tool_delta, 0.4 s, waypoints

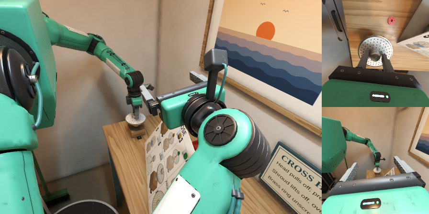R 28 176 362, -35 7 93, 92 -17 36, 110. L -108 579 798, 1 100 1, 32 0 -95, 41. Base. Camera 1571, 3 55 83, 100 -5 0

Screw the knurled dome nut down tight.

R500500499500500500500 L500500497500500500506 B500500500
